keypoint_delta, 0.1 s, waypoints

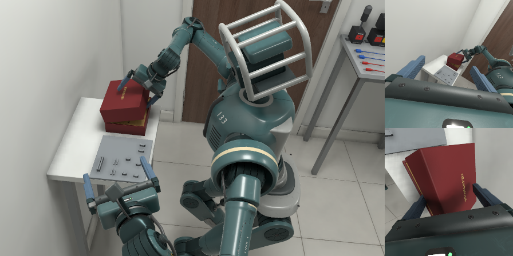R -133 832 1032, -56 83 3, -83 -56 5, 110. L -104 599 486, -38 13 92, 92 -10 39, 110. Base. Camera 946, 6 68 73, 100 -9 0

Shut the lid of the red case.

R516525499500500499500500499 L500500500 B500500500
